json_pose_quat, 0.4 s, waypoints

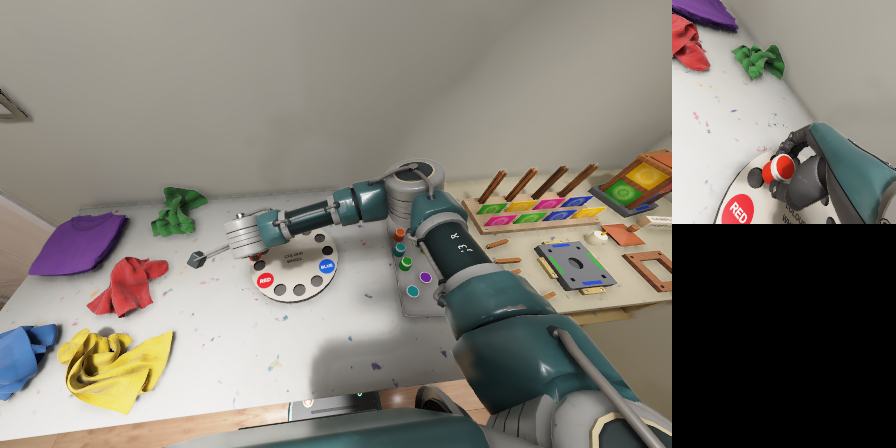R 477 191 103, 1 -1 -100, 91 42 1, 28, tips 15 24 124, 24 68 125, 6 67 125, -10 43 56, -22 42 51. Base. Camera 128 -9 654, 61 -6 -79, -11 -99 0
{"arm": {"position": [0.477, 0.191, 0.103], "rotation": [0.005, 0.540, 0.842, 0.000], "gripper": 0.028, "thumb": [0.015, 0.024, 0.124], "index": [0.024, 0.068, 0.125], "middle": [0.006, 0.067, 0.125], "ring": [-0.010, 0.043, 0.056], "little": [-0.022, 0.042, 0.051]}, "base": [0.000, 0.000, 0.000]}

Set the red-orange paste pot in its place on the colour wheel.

{"arm": {"position": [0.477, 0.193, 0.093], "gripper": 0.013, "thumb": [0.017, 0.042, 0.119], "index": [0.022, 0.057, 0.123], "middle": [0.006, 0.060, 0.123], "ring": [-0.010, 0.044, 0.056]}}
